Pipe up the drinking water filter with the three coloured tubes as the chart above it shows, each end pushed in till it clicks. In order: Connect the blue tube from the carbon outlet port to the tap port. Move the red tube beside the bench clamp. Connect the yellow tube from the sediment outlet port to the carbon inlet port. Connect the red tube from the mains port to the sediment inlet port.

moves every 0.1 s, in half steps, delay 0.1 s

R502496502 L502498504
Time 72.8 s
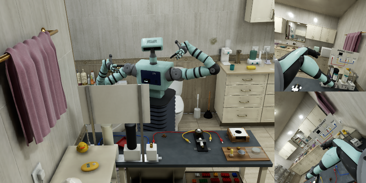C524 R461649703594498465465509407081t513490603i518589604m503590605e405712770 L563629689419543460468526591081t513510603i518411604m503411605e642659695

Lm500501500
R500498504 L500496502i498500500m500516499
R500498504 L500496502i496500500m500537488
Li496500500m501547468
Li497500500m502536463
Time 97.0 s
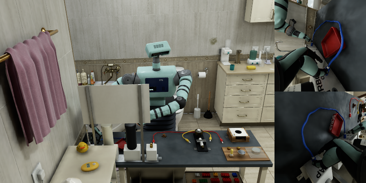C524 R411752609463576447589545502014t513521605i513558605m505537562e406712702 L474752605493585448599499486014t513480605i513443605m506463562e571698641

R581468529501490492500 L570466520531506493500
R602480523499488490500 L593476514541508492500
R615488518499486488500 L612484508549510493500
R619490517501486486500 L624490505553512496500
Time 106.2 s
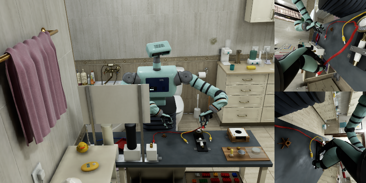C524 R547743629528584454585500552014t513521605i513558605m505537562e457732667 L599728592484586452595501469000t513468605i515453606m506463553e648708670

L500606460500508498500
L504608462500508498500
L504604464500506498500
L503594472498506498500
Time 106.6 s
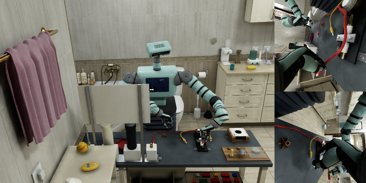C524 R547743629528584454585500552014t513521605i513558605m505537562e457732667 L600751583481587454593501464000t513468605i515453606m506463553e637716664

L504582480498504498500
L503564488
L502548496500502498500
L502528500
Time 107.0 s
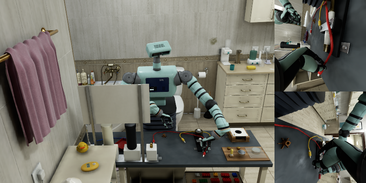C524 R547743629528584454585500552014t513521605i513558605m505537562e457732667 L601764579480587454592501462000t513468605i515453607m506463553e631719660

L498512502498500498500
L498504504t501489497i501512496
Lt501491498i500510497m500500501
hold
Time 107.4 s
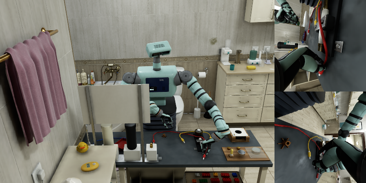C524 R547743629528584454585500552014t513521605i513558605m505537562e457732667 L601768579480586454592500461000t513467605i515452607m506463553e629720660

Lt501491497m500500502
hold
hold
Lm500500501
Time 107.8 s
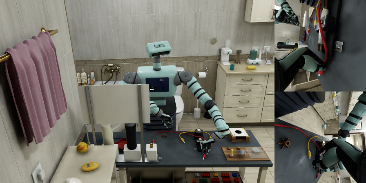C524 R547743629528584454585500552014t513521605i513558605m505537562e457732667 L601768579480587454592500461000t512468605i513452607m506463554e629720660

hold
hold
R510502501500504498500 L498496502i502511497
R526508501498508498500 Lt501493498i501508498m500500501
R550516499496514498500 L498496502t501502499i500499499m500501504
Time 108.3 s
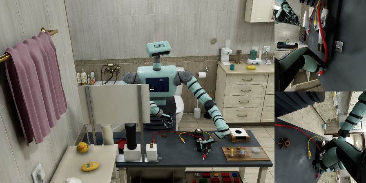C524 R549744629528584453586500551014t513521605i513558605m505537562e459733668 L601768579480587454592500461000t512468605i514453607m506463555e629720660

R571522497494520497500e556514504 L498496502t501509499i499489500m500501506
R577528496492522497500e553504496 Lt501510499i499489499m500501506
R571532495492520497500e541494488 L498492502t501510499i499489498
R548528499494514497500e526490487 L498482504t500505500i500495499
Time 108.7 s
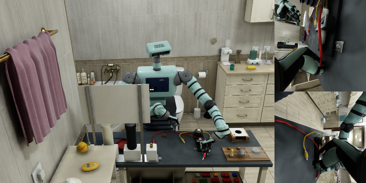C524 R564750628522581446593500538014t513521605i513558605m505537562e471734667 L601768579480587454592500461009t513476605i513446606m506464561e629720660

R526520501496508498500e511488489 L499472510
R512510503e503492494 L501454524
L508438541
L520430562498498502500
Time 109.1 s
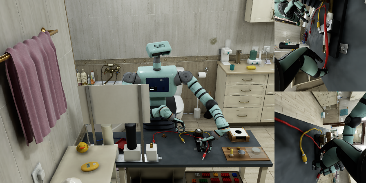C524 R569754627520580444594500533014t513521605i513558605m505537562e472732665 L601760582481586454592500461014t513480605i513442606m506464562e636719665

L530432580498496502500
L540446595500496502500
R498498502 L550462602500496504500
L553484604498494504500
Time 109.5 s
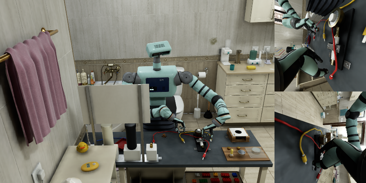C524 R569754627520580444594500533014t513521605i513558605m505537562e472732665 L609748600482586451594499465014t513480605i513442606m506464562e652716684

L553506604498494502500
L548522594498496502500e523508603
L540528579500496502500
L528524555
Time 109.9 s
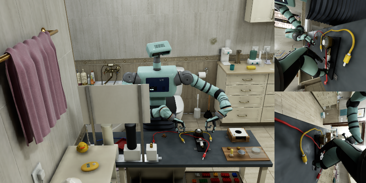C524 R569754627520580444594500533014t513521605i513558605m505537562e472732665 L620750621484584448595500469014t513480605i513442606m506464562e659717707

L517518534500498500500
L506510517
hold
R498496502
